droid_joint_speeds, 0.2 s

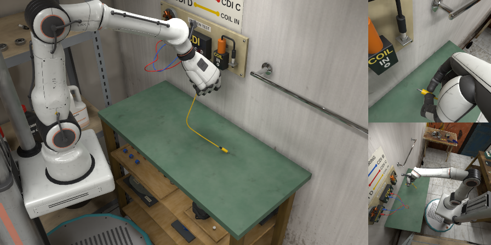R joints -7 2 113 -26 48 63, 617 78 243, 8 43 -90, 60 -74 -30, 0, tips 25 53 155, 26 77 157, 9 64 89, -15 61 80, -32 60 72. Torso joints 491. Base. Camera 67 -999 1049, 31 71 -63, 91 -41 -2

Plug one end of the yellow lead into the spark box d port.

[-0.79, -0.14, -0.19, -0.96, 1.01, 1.37, 1.00, 0.000, 0.000, 0.000, 0.000, 0.000, 0.000, 0.000, 0.000, 0.000, 0.000, 0.000, 0.000, 0.000, 0.000, 0.000, 0.000, 0.000, 0.000, 0.00]
